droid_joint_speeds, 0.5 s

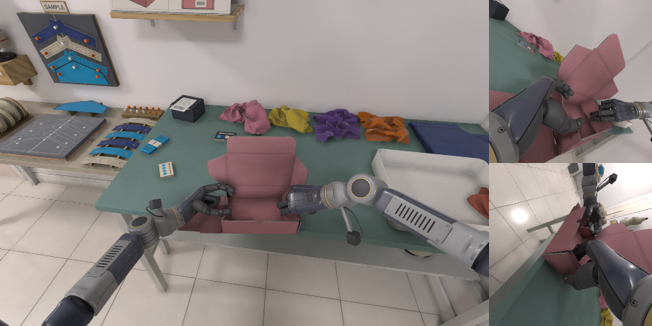R joints 40 71 -98 76 107 -39 -88, 571 -76 836, 46 11 -88, -15 99 4, 28, tips 16 33 125, 24 79 126, 6 74 125, -10 40 67, -21 39 60. L joints 65 33 -82 68 136 -44 -27, 549 121 867, 7 -99 -11, -99 -5 -10, 54, tips 20 -14 125, 24 -84 126, 8 -83 125, -10 -41 65, -21 -39 59. Torso joints 552. Base. Head 8 42. Camera 115 11 1420, 74 10 -67, 14 -99 0

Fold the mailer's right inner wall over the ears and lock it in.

[0.00, 0.00, -0.01, 0.01, -0.02, 0.02, 0.03, 0.88, 0.002, 0.032, -0.013, -0.001, -0.019, -0.004, 0.000, -0.015, -0.005, 0.000, 0.000, -0.004, 0.001, -0.001, -0.003, 0.18, 0.07, -0.10, 0.14, -0.02, -0.01, 0.11, 0.18, -0.003, 0.012, -0.001, 0.000, -0.003, 0.000, -0.003, -0.008, 0.000, 0.000, 0.002, 0.002, 0.000, 0.000, 0.000, 0.002, 0.000, 0.000, 0.000, 0.00, 0.00]
